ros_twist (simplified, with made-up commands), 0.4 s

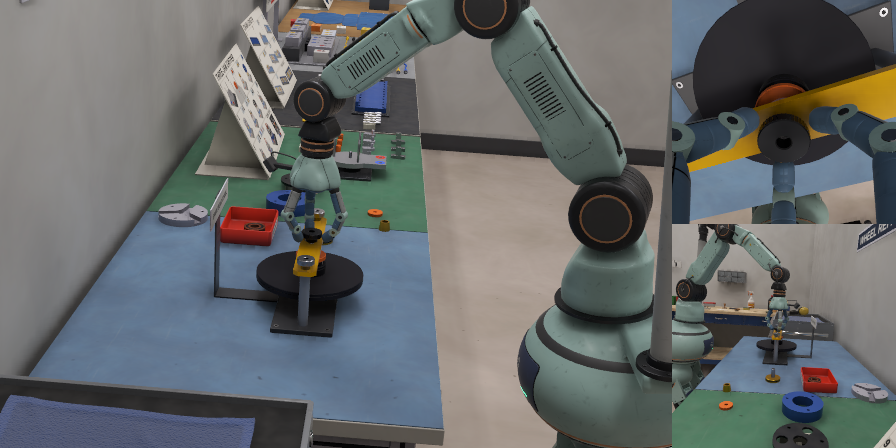R 473 -164 999, 1 0 -100, -74 -67 0, 42, tips 0 -29 146, 26 15 146, -25 14 145. Base. Camera 350 1487 1648, 5 -93 -36, -100 -7 6

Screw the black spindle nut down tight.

twist: {linear: {x: 0.000, y: 0.001, z: 0.000}, angular: {x: -0.02, y: 0.00, z: 2.09}}
gripper: {position: 0.046}
thumb: {thumb_x: 0.000, thumb_y: -0.004, thumb_z: 0.000}
index: {index_x: 0.002, index_y: 0.001, index_z: 0.000}
middle: {middle_x: -0.002, middle_y: 0.001, middle_z: 0.003}
cmd_vel: {linear: {x: 0.000, y: 0.000}, angular: {z: 0.000}}
